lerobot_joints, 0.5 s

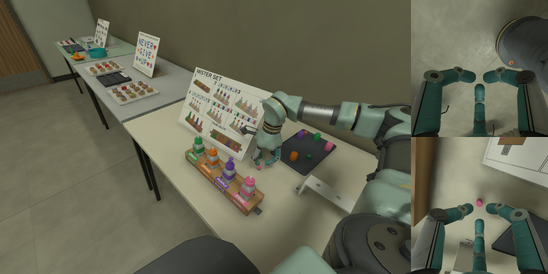R joints 80 81 -90 105 -123 97 -99, 395 -483 55, 0 1 -100, 6 -100 -1, 26, tips 0 -21 146, 18 11 146, -19 11 147. L joints 94 59 -76 122 -127 131 -84, 398 287 206, 0 0 -100, -19 -98 0, 15, tips 0 16 132, 14 -8 132, -14 -8 132. Torso joints 287. Base. Camera 98 -45 572, 66 -40 -64, -52 -86 0
{"right_j1.pos": 80.2, "right_j2.pos": 80.6, "right_j3.pos": -89.7, "right_j4.pos": 104.8, "right_j5.pos": -123.0, "right_j6.pos": 97.0, "right_j7.pos": -98.6, "right_grip.pos": 19, "right_thumb_x.pos": 0.0, "right_thumb_y.pos": -20.8, "right_thumb_z.pos": 146.3, "right_index_x.pos": 18.3, "right_index_y.pos": 10.9, "right_index_z.pos": 146.2, "right_middle_x.pos": -18.6, "right_middle_y.pos": 10.7, "right_middle_z.pos": 146.8, "left_j1.pos": 93.7, "left_j2.pos": 59.2, "left_j3.pos": -75.8, "left_j4.pos": 122.1, "left_j5.pos": -126.6, "left_j6.pos": 130.7, "left_j7.pos": -83.9, "left_grip.pos": 11, "left_thumb_x.pos": 0.0, "left_thumb_y.pos": 15.5, "left_thumb_z.pos": 132.2, "left_index_x.pos": 13.8, "left_index_y.pos": -7.5, "left_index_z.pos": 132.5, "left_middle_x.pos": -13.6, "left_middle_y.pos": -7.5, "left_middle_z.pos": 132.4, "t1.pos": 286.9, "forward.pos": 0.0, "left.pos": 0.0, "turn_left.pos": 0.0}

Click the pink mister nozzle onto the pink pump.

{"right_j1.pos": 77.8, "right_j2.pos": 79.6, "right_j3.pos": -90.3, "right_j4.pos": 104.0, "right_j5.pos": -122.7, "right_j6.pos": 93.4, "right_j7.pos": -96.9, "right_grip.pos": 19, "right_thumb_x.pos": 0.0, "right_thumb_y.pos": -21.1, "right_thumb_z.pos": 146.4, "right_index_x.pos": 18.3, "right_index_y.pos": 11.0, "right_index_z.pos": 146.1, "right_middle_x.pos": -18.5, "right_middle_y.pos": 10.7, "right_middle_z.pos": 146.8, "left_j1.pos": 93.7, "left_j2.pos": 59.2, "left_j3.pos": -75.8, "left_j4.pos": 122.0, "left_j5.pos": -126.6, "left_j6.pos": 130.7, "left_j7.pos": -83.9, "left_grip.pos": 11, "left_thumb_x.pos": 0.0, "left_thumb_y.pos": 15.3, "left_thumb_z.pos": 132.3, "left_index_x.pos": 13.7, "left_index_y.pos": -7.4, "left_index_z.pos": 132.6, "left_middle_x.pos": -13.8, "left_middle_y.pos": -7.7, "left_middle_z.pos": 132.6, "t1.pos": 286.9, "forward.pos": 0.0, "left.pos": 0.1, "turn_left.pos": 0.0}
